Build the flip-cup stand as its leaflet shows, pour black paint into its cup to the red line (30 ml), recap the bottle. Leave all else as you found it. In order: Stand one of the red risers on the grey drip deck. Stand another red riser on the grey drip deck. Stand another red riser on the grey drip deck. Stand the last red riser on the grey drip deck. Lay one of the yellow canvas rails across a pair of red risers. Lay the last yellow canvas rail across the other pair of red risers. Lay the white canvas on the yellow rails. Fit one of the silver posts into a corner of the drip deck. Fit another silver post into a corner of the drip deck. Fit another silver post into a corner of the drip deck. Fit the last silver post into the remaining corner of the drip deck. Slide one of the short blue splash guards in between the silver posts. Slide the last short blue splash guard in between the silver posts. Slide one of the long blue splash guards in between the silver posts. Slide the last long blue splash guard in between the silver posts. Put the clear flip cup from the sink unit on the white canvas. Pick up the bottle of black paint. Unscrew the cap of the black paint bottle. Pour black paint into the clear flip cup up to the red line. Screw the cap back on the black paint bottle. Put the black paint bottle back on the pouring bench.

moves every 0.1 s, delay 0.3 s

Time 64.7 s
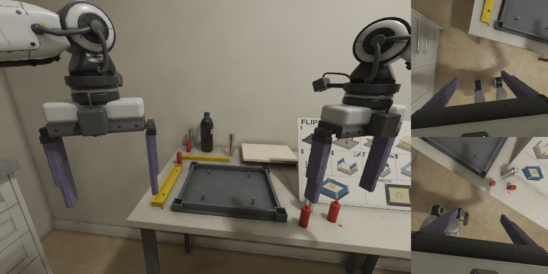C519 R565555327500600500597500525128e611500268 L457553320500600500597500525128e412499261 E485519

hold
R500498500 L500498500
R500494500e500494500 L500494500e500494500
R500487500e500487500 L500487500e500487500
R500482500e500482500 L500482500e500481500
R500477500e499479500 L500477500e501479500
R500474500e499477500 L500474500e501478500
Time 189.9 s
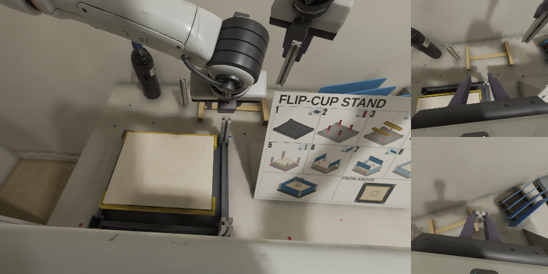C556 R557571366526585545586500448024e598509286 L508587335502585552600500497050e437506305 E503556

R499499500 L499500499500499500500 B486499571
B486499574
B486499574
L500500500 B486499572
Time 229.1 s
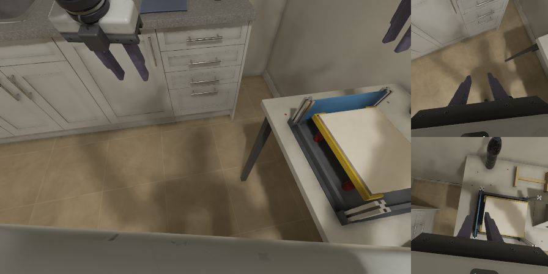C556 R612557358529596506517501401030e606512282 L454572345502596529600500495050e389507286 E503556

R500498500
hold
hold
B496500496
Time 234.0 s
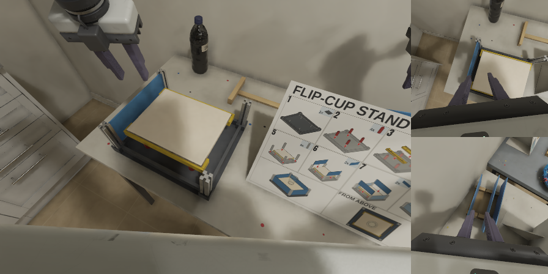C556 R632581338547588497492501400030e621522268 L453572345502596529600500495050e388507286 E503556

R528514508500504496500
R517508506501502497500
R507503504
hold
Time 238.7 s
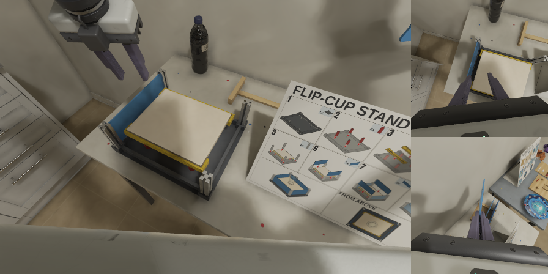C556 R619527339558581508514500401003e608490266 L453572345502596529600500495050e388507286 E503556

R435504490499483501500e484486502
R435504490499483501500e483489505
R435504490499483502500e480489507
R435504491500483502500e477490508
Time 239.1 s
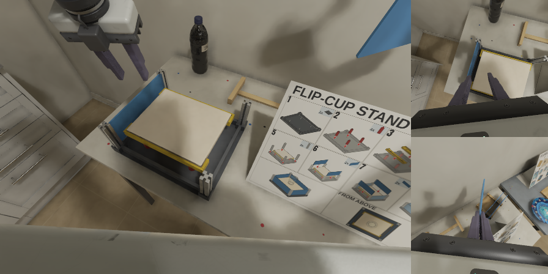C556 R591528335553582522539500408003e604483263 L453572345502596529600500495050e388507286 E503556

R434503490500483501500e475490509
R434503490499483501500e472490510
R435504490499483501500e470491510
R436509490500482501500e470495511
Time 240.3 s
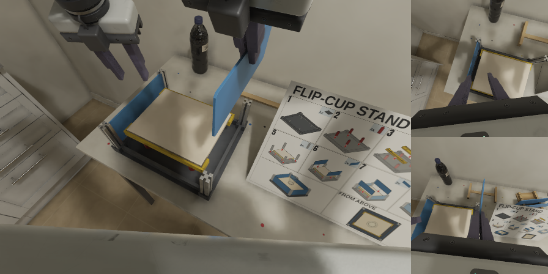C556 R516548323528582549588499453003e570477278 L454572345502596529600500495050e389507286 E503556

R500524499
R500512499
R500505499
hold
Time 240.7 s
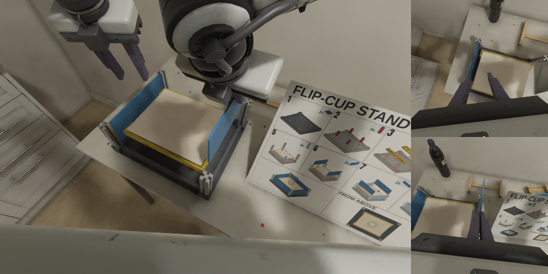C556 R515570323527582550588500453003e567485286 L454572345502596529600500495050e388507286 E503556

hold
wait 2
R500501500
R500503500
R500505500
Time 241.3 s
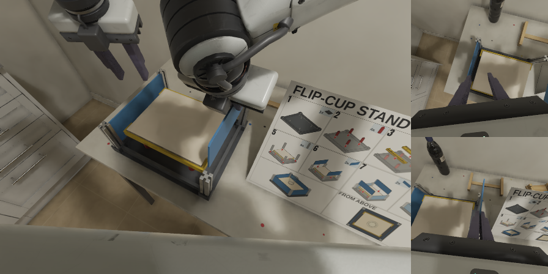C556 R515573323526583550589500453003e566486287 L454572345502596529600500495050e388507286 E503556

R499506500
R499506500
R500505500
R500505500
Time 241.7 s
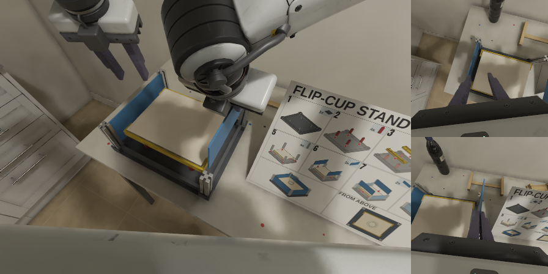C556 R515575323526583550589500453003e566487287 L453572345502596529600500495050e388507286 E503556

R500505500
R500505500
R500506500
R500506500
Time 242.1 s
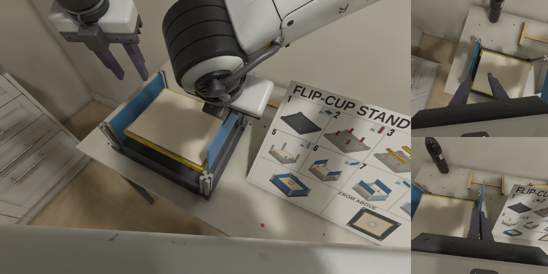C556 R515577323526583550588500453003e565488288 L453572345502596529600500495050e388507286 E503556

R500505500
R500505500
R500506500
R499506499
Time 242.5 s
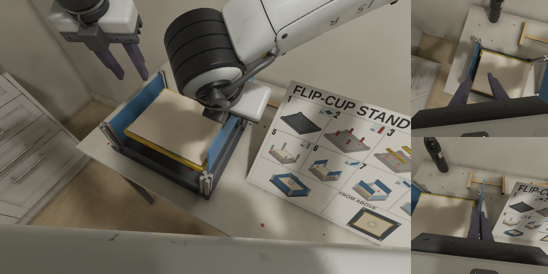C556 R515580323527583550588500453003e564489289 L454572345502596529600500495050e388507286 E503556

R499505499
R500505500
R500505500
R500505500
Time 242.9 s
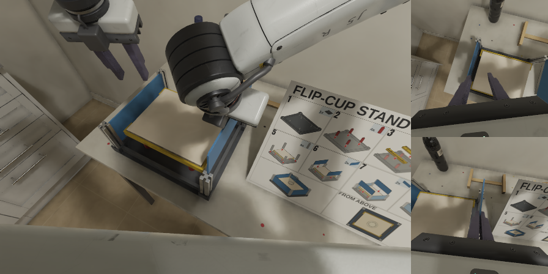C556 R515582323526583550589500453003e563491290 L454572345502596529600500495050e388507286 E503556

R500506500
R500506500
hold
hold
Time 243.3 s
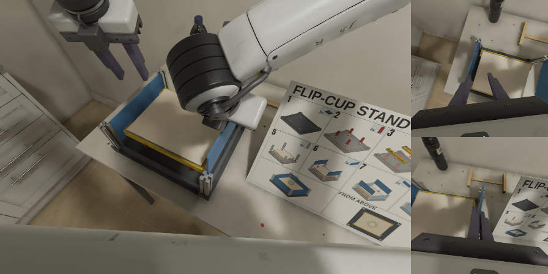C556 R515585323526583550588500453003e563492291 L454572345502596529600500495050e388507286 E503556

R500500500
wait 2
R500507500
R500517500
R500524500e492510506
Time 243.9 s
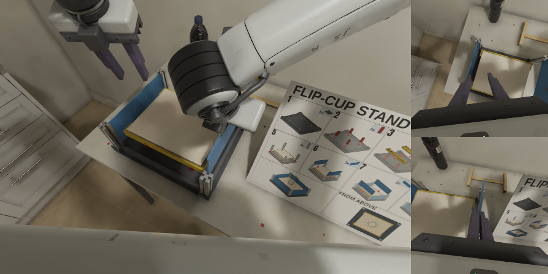C556 R515586323526583550589500453003e562493291 L454572345502596529600500495050e388507286 E503556

R500528500500500501500e491512507
R500529500
R500529499
R500523499
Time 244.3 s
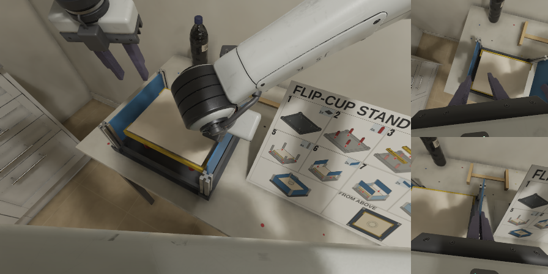C556 R515594323527583550588500453003e560496293 L453572345502596529600500495050e388507286 E503556

R500516500500500500500
R500509500
hold
hold
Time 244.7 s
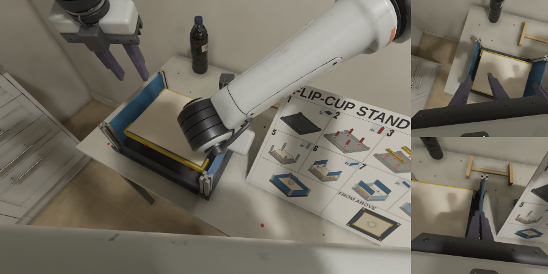C556 R515606323526583550588500453003e556503296 L454572345502596529600500495050e388507286 E503556

hold
R500500500500500500527
hold
hold
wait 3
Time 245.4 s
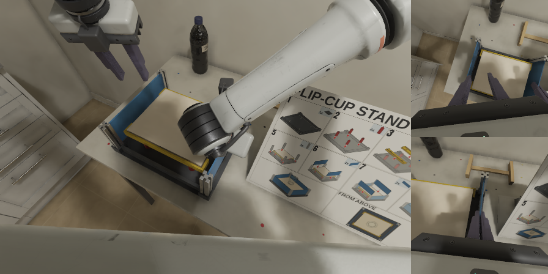C556 R515607323526583550588500453003e556504297 L454572345502596529600500495050e388507286 E503556

R500496500
R500486500
R500473500499501500500
R501459499498503501500
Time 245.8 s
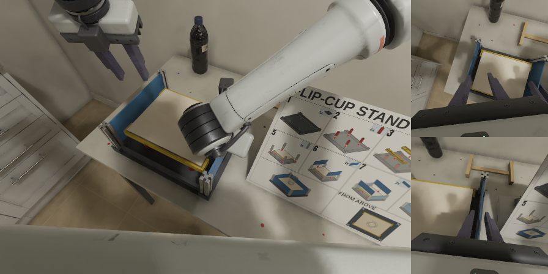C556 R515607323526583550588500453030e556504297 L453572345502596529600500495050e388507286 E503556

R501448499497505502500
R500442499495508503500
R500438498494511503500
R500437498494511503500
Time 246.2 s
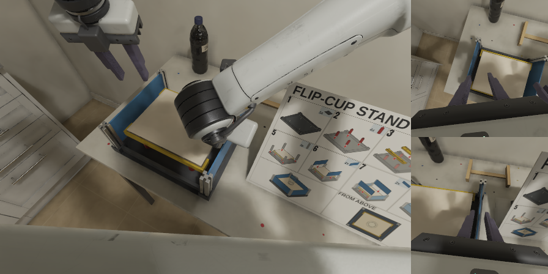C556 R515596323527584548587500451030e560498294 L454572345502596529600500495050e388507286 E503556

R502437498494512504500e511479482
R508438498493513505500e513481482
R519446498493514506500
R537462498493516507500
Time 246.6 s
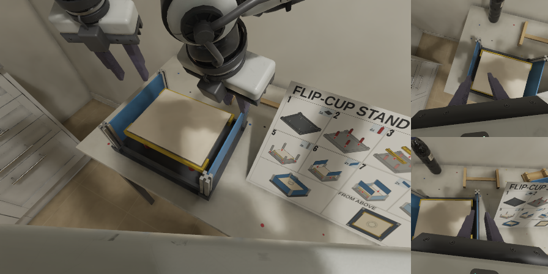C556 R515569322528588538580500440030e568487287 L454572345502596529600500495050e388507286 E503556

R553481499493516508500
R560500499494514507500
R562512499495512506500e552517482
R561517499496512506500e550519479
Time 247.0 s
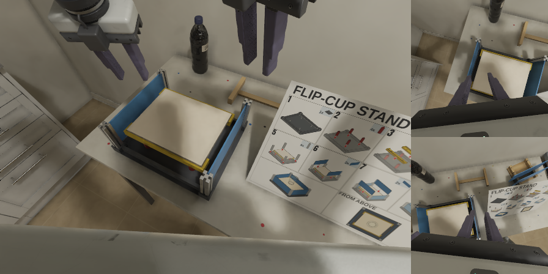C556 R524546321525594522565500424030e578482280 L454572345502596530600500495050e389507286 E503556

R560517499496512506500e547523478
R561518500496511505500e542525476
R561518500497511506500
R560516500497511506500
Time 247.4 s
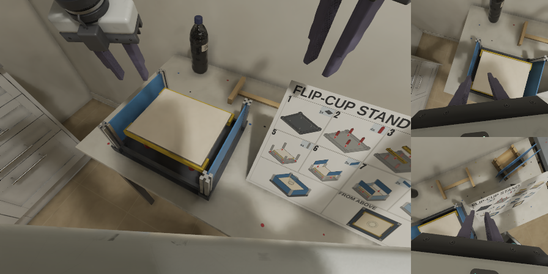C556 R551549320517598510549501413030e602489272 L454572345502596529600500495050e388507286 E503556

R560516500497511506500
R560517500498511506500
R560517500498511506500e519521476
R559517501498511506500e514517479
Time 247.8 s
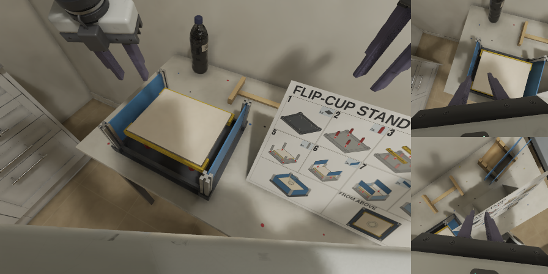C556 R577556320508600503534500406030e619501261 L453572345502596529600500495050e388507286 E503556

R559516502499511506500e511516483
R560517501499511507500e508514487
R560517501500512507500
R559519502500512506500
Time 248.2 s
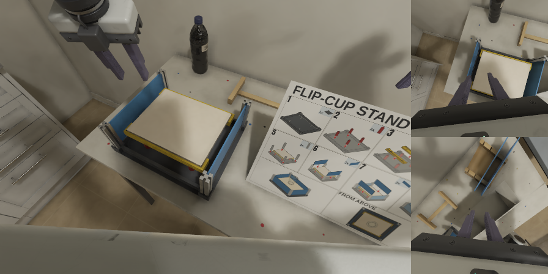C556 R604564320497600499517500401030e628511250 L454572345502596530600500495050e388507286 E503556

R556523503500511506500
R549533504501512507500
R539540504502513507500
R525542503502511506500
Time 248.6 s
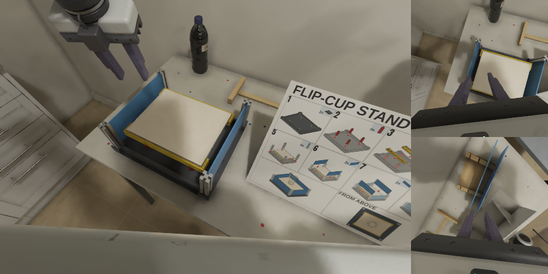C556 R630572320485599499500499400030e630517247 L453572345502596530600500495050e388507286 E503556

R513537503502509505500
R504527503501506503500
R501516502501503501500
hold
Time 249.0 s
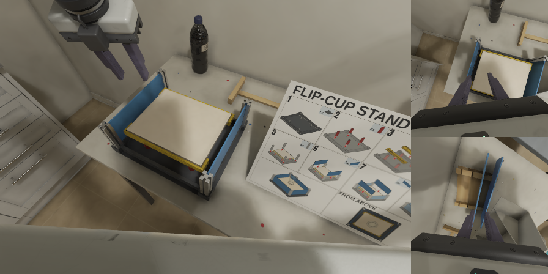C556 R647588321474596504482499402030e630523251 L453572345502596530600500495050e388507286 E503556

hold
R499500501500500500500
hold
R500500500
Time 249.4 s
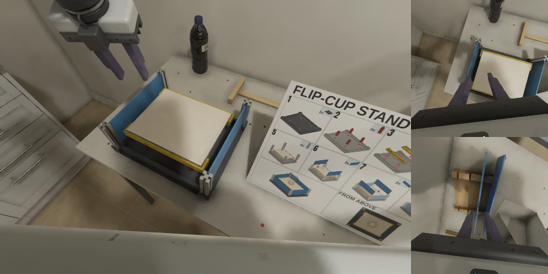C556 R649596321471596507476500403030e630526252 L453572345502596529600500495050e388507286 E503556

hold
hold
R500511502
R500522504
R500529504
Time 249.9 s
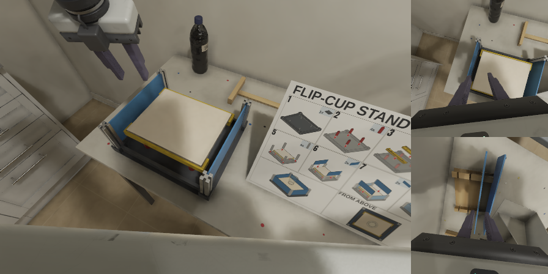C556 R649596321471596507476500403030e630526252 L454572345502596529600500495050e388507286 E503556

R500530502
R500525500
R500517500
R500508501
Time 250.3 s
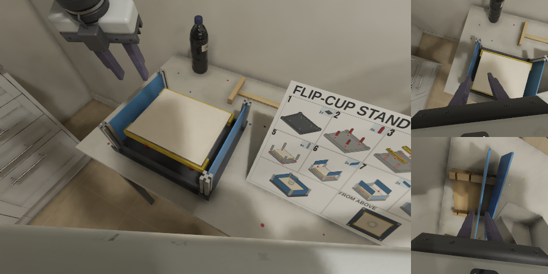C556 R648606322471596506476499403030e629529255 L454572345502596529600500495050e388507286 E503556

R500503500
hold
R500500500500500500470
hold
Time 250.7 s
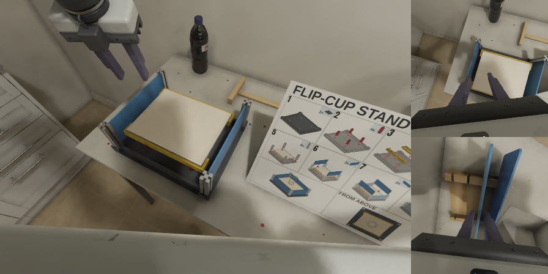C556 R649612323471596507476500403030e629532256 L454572345502596529600500495050e388507286 E503556

hold
hold
hold
hold
hold
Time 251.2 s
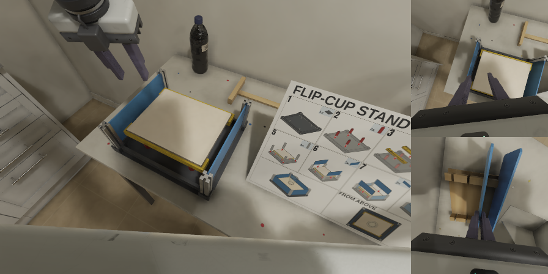C556 R649612323471596507476500403004e629532256 L454572345502596529600500495050e388507286 E503556

hold
R501489499e501492498 Le500500500
R500477499
R495463501
R488454503500501500500
R472457508500502500500
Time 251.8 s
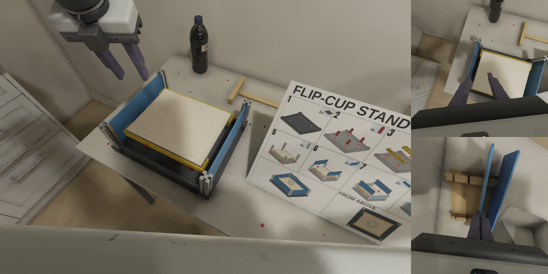C556 R649609322471596507476500403003e629531256 L453572345502596529600500495050e388507286 E503556

R455467513500503500500
R444477516
R440484518500502501500e498491503
R440487518500502501500e495489510
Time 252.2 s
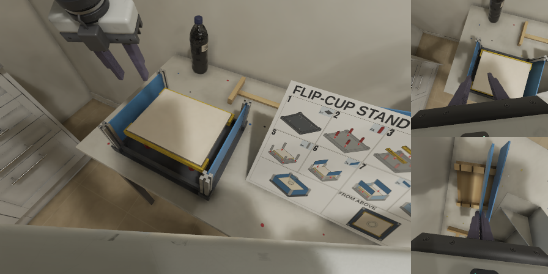C556 R640592325472596508474500403003e630524251 L453572345502596529600500495050e388507286 E503556

R440488518500502501500
R439489518500503501500
R439489518500503501500
R440489517500502501500
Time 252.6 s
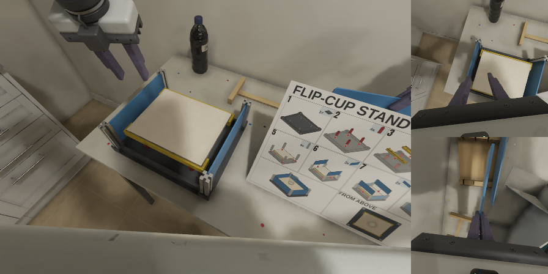C556 R614584333473596509471500404003e630520251 L453572345502596529600500495050e388506286 E503556

R440489518500502501500e483485525
R440489518501502501500
R440488518501502501500
R440489517500503500500
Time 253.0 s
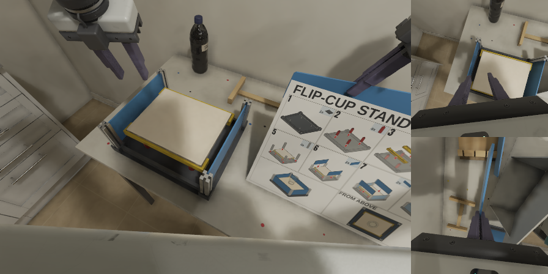C556 R587579341473596509467500406003e625516260 L454572345502596529600500495050e388507286 E503556

R440489518500503500500
R440489518e465487529
R440488518501502501500e462486527
R440488518501503501500
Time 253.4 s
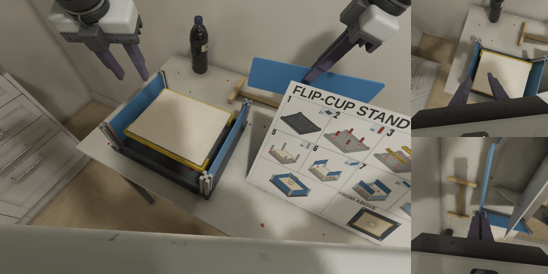C556 R561575349473596510463500407003e614510273 L453572345502596529600500495050e388507286 E503556

R440489518501503500500
R440489518501502500500
R440489518501502501500
R440492518501503500500
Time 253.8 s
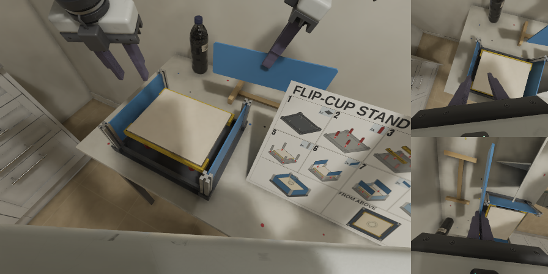C556 R534570357473596511460500408003e597505285 L454572345502596530600500495050e388507286 E503556

R442496518501503500500
R450506516501502500500
R461516512501502501500
R478518508501502501500
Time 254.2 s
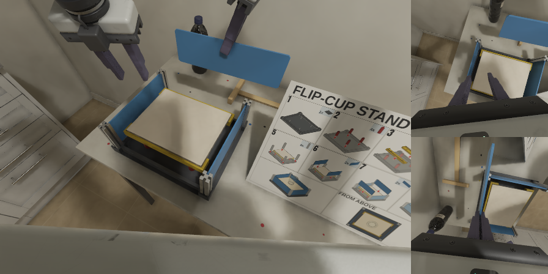C556 R507566364474596513457500410003e574504295 L453572345502596530600500495050e388507286 E503556

R493515504
R499509502
R501503501
hold
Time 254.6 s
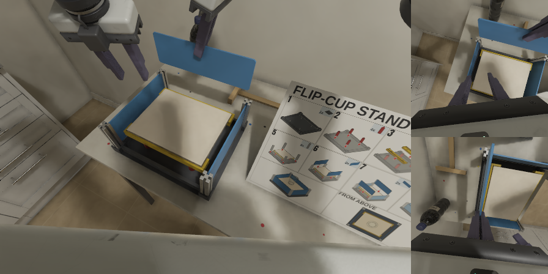C556 R493572369474596514454500411003e556510299 L454572345502596529600500495050e389507286 E503556

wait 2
R500501500
R500503500500501500500
R500505500
R501506500
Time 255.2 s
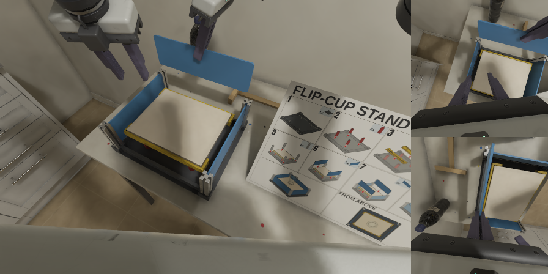C556 R493574369474595514454500411003e556511299 L454572345502596529600500495050e388507286 E503556

R500506500
R500506501
R500505501
R500505500
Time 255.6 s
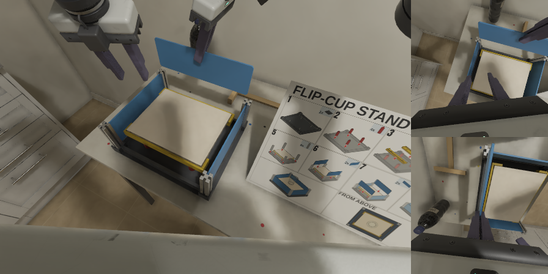C556 R493576369474595514453500412003e556512299 L454572345502596529600500495050e388507286 E503556

R500505500
R500505500e499499500
R500505501
R500505501
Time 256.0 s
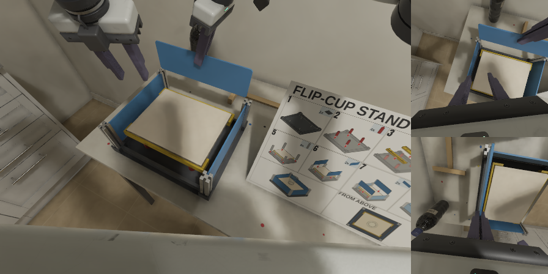C556 R493579369474595514453500412003e556513300 L454572345502596529600500495050e388507286 E503556

R500506500500501500500
R500505500
R500505500
R500506500
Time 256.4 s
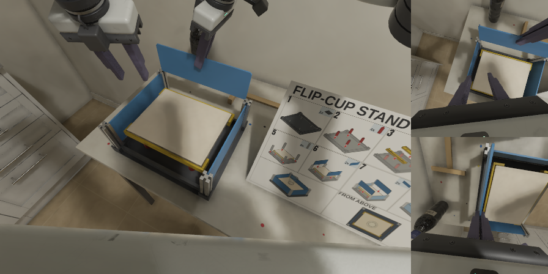C556 R493581370474595514453500412003e556513300 L454572345502596529600500495050e388507286 E503556

R500506500
R500505500
R500505499
R500505499
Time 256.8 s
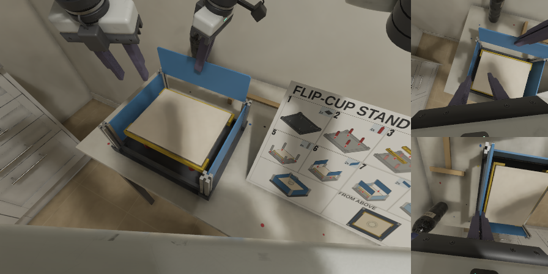C556 R493584370474596514453500412003e556514300 L454572345502596529600500495050e388507286 E503556

R500505500
R500504500
hold
hold
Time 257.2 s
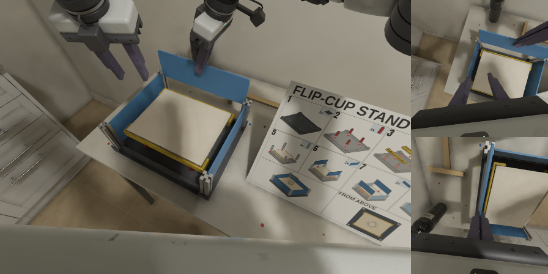C556 R493586369474596514453500412003e557515300 L454572345502596529600500495050e388507286 E503556

R500509500
R500519500
R500526500
R500527501
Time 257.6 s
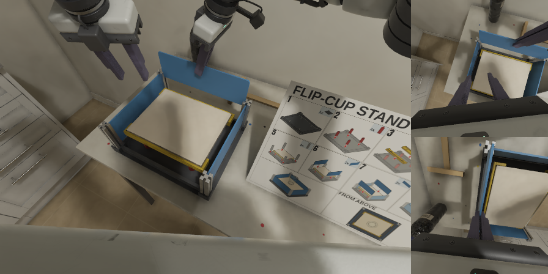C556 R493587369474595515453500412003e557516300 L454572345502596529600500495050e388507286 E503556

R500529500500499501500
R500527500
R500521500
R500514500
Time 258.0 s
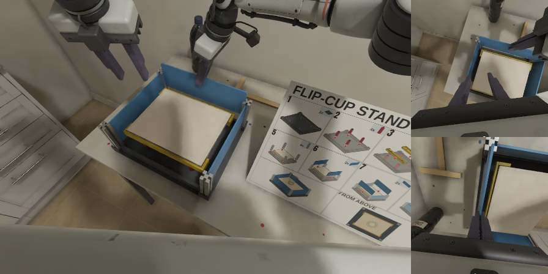C556 R493599370474595514453500412003e556521301 L454572345502596529600500495050e388507286 E503556

R500507500
hold
hold
R500501500500500500527
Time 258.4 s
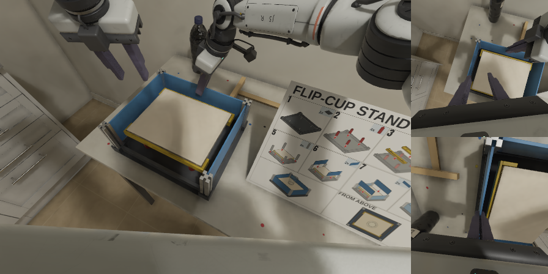C556 R493607369473595514453500412003e556527302 L454572345502596529600500495050e388507286 E503556

hold
hold
hold
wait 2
R500497500 L500498500499500500500
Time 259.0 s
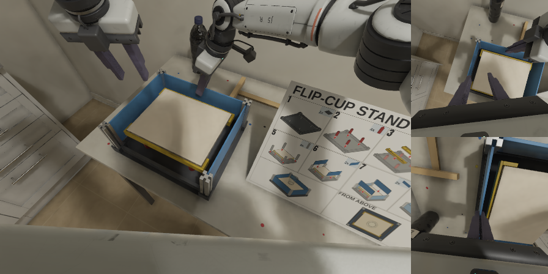C556 R493607370474595514453500412009e556527302 L454572345502596530600500495050e388507286 E503556

R500488500 L500490499495500500500
R501478500 L500480497490500501500
R509468497499499498500 L500470496485500501500
R521463494498498496500 L500465495482500501500
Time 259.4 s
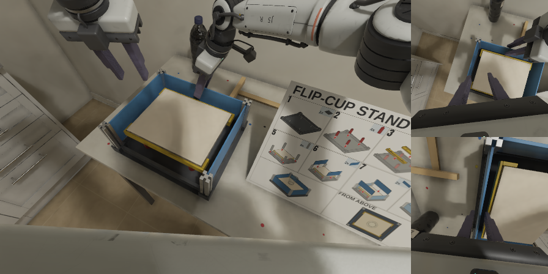C556 R493607369474595514453500412030e556527302 L453571345502596528600500495050e389507286 E503556

R540473488497497495500 L501471496486500501500
R556489483497497494500e543479491 L501482497491500501500
R564499481497498494500e547482488 L501492498
R565501480497498494500 L500497499499500500500
